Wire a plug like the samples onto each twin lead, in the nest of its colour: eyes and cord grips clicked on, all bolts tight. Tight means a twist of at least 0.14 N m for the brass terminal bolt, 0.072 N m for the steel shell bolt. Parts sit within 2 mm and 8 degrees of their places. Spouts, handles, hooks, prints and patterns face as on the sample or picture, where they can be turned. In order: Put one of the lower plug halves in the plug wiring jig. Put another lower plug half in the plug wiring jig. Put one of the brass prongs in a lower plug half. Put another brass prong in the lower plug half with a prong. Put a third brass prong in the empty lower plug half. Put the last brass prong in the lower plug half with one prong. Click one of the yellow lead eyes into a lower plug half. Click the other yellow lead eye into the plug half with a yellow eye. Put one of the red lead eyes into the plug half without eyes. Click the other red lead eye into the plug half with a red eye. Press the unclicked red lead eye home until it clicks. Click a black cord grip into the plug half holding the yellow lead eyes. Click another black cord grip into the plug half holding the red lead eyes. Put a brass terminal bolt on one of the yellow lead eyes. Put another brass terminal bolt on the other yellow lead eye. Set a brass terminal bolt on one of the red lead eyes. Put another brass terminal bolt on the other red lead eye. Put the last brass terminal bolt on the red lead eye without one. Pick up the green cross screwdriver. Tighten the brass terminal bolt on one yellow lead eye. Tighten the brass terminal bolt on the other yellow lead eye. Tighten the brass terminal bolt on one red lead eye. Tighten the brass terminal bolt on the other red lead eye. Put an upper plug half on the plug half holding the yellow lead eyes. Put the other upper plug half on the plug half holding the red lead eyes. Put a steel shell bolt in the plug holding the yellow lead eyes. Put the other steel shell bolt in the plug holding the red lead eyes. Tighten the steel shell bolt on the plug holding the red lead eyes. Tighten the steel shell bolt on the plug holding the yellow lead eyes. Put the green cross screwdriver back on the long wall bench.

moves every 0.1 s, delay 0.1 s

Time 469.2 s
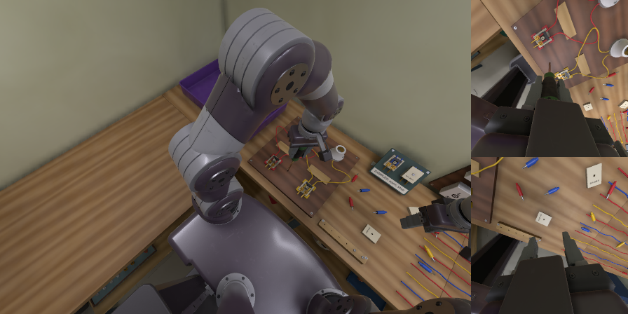C561 R630648273500600500599500483052e588544244 L552641330501600500599499513030e510538302

L489499509500463500500
L490499509500463500500
L490499510500464500500
L490499509500464500500
L490499508501465500500
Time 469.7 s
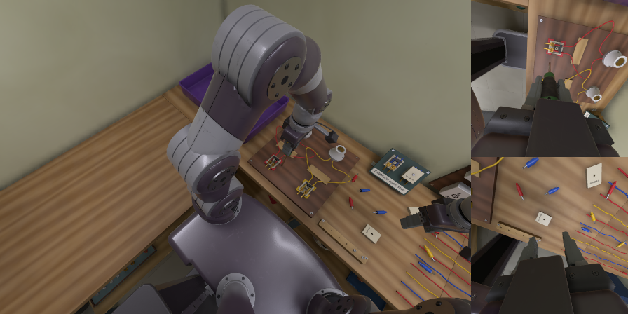C561 R631648273500600500599500483052e588544244 L547642336501600501567499574030e507537303

L490500508501468500500
L492502507500472500500
L493505505500477500500
L495508504500483500500
L497508502500490500500
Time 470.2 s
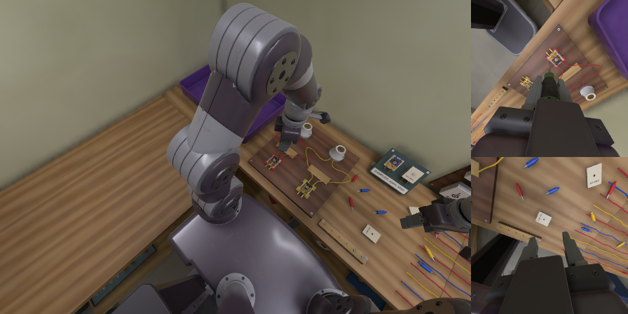C561 R631648273500600500599500483052e588544244 L543643340501600501516499599030e507538305

L498507500
hold
hold
hold
hold
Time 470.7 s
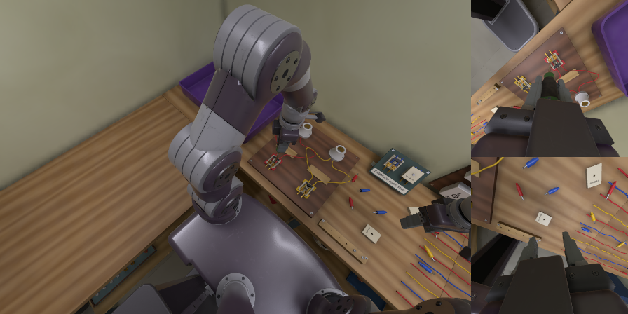C561 R630648273500600500599500483052e588544244 L542646341501600501507499600030e508539307

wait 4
L500502500
L501505500
L501505500
L500504499
L499503499
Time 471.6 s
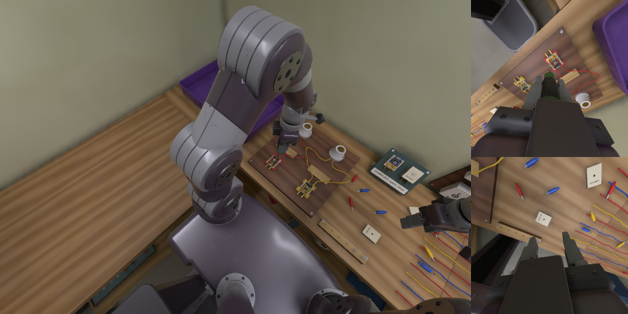C561 R631648273500600500599500483052e588544244 L542648341500600501508499600030e509540308

L499502499
L499502499
L499503499
L499504500
hold
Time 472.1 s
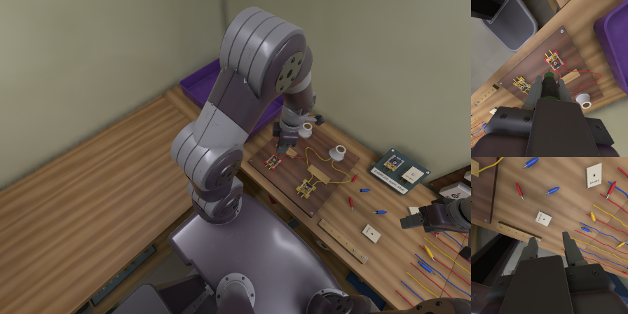C561 R631648273500600500599500483052e589544244 L543649341501600501508499600030e510540309

hold
L498504499500523500500
L498504499501546500500
L497504498501554500500
L497504499500556501500
